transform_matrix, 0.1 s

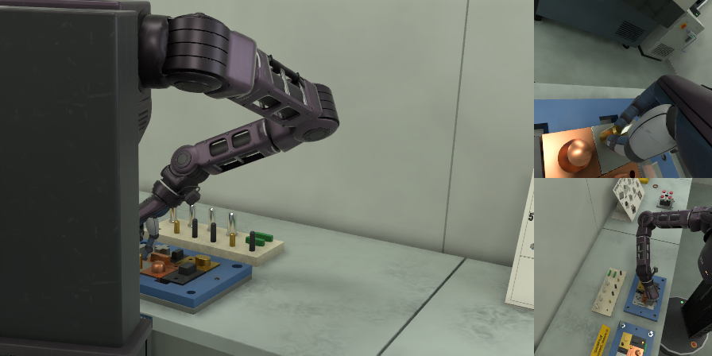R 306 -2 880, -4 2 -100, -38 93 4, 2, tips 13 29 104, 13 49 105, 6 38 53, -8 36 48, -18 35 43. Base. Camera -949 -392 1371, 96 11 -25, 13 -99 3
matrix: -0.926 -0.376 -0.039 0.306 -0.377 0.926 0.024 -0.002 0.028 0.037 -0.999 0.880; gripper: 0.002; thumb: 0.013 0.029 0.104; index: 0.013 0.049 0.105; middle: 0.006 0.038 0.053; ring: -0.008 0.036 0.048; little: -0.018 0.035 0.043
base: 0.000 0.000 0.000

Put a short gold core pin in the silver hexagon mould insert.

matrix: -0.926 -0.376 -0.040 0.305 -0.377 0.926 0.023 -0.002 0.028 0.037 -0.999 0.881; gripper: 0.003; thumb: 0.013 0.027 0.104; index: 0.013 0.051 0.105; ring: -0.008 0.036 0.047
